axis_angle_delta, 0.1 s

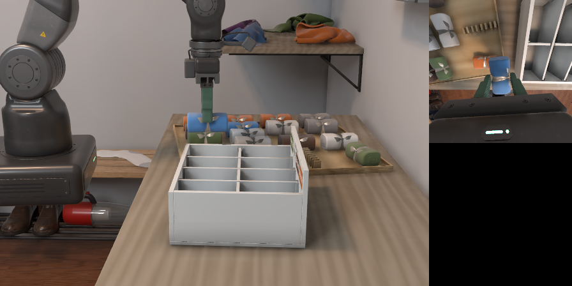R 431 -96 142, 0 1 -100, -3 -100 -1, 43. Base. Camera 363 -1267 419, 7 96 -28, 100 -7 0

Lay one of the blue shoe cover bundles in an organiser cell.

position: -0.4 -5.4 0.0; rotation: -0.37 0.16 -0.92 1.3; gripper: 1.5
base: 0.0 0.0 0.0
